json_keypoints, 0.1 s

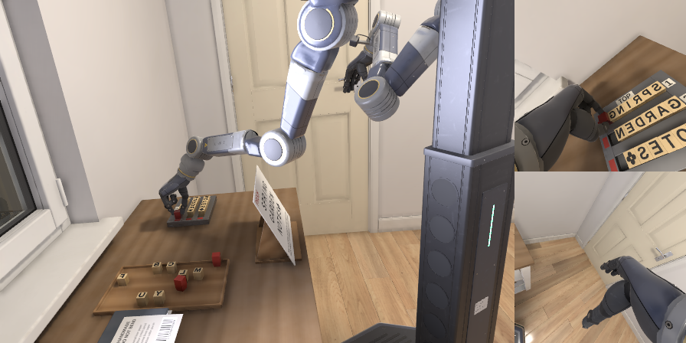R 422 -165 335, 0 0 -100, 100 0 0, 96, tips 15 -12 123, 21 106 124, 4 106 125, -13 107 122, -28 104 102. L 525 505 43, 0 1 -100, -49 -87 0, 7, tips 15 -30 124, 16 -59 125, 7 -45 63, -10 -43 56, -22 -42 50. Base. Camera -587 724 550, 85 -40 -34, -46 -88 -10
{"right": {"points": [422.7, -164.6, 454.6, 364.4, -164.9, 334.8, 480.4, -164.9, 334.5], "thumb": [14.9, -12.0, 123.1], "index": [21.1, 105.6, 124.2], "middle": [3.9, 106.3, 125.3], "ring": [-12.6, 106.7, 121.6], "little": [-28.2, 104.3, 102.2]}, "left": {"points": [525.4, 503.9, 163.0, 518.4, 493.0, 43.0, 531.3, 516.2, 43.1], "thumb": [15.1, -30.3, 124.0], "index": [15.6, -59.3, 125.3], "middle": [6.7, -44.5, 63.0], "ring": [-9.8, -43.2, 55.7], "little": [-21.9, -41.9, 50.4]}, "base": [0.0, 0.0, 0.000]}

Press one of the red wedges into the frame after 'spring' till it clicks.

{"right": {"points": [422.0, -165.5, 454.7, 363.8, -165.7, 334.8, 479.8, -165.7, 334.6]}, "left": {"points": [524.2, 504.4, 156.2, 518.8, 496.3, 36.2, 528.5, 513.8, 36.3], "thumb": [17.1, -48.5, 118.2], "index": [18.7, -41.6, 118.5], "ring": [-10.0, -43.4, 55.6], "little": [-21.6, -41.9, 50.3]}}
